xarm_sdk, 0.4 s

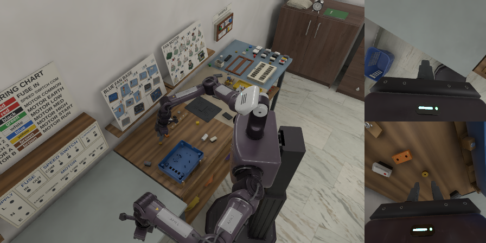R 586 -288 73, 24 14 -96, -50 87 0, 31. L 512 374 237, 20 7 -98, -7 -99 -8, 0. Base. Camera 208 722 1440, 14 -64 -76, -99 -14 -6
right.set_servo_cartesian([586.4, -287.9, 73.3, 179.8, 16.1, -150.2])
right.set_gripper_position(236)
left.set_servo_cartesian([511.8, 374.3, 237.3, -175.2, -11.0, -5.2])
left.set_gripper_position(0)
base.move(0.0, 0.0, 0.0)

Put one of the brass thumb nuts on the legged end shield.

right.set_servo_cartesian([591.0, -284.0, 73.7, 180.0, 2.2, -150.2])
left.set_servo_cartesian([512.0, 374.4, 237.1, -175.3, -11.0, -5.2])
base.move(0.0, -0.1, 0.0)
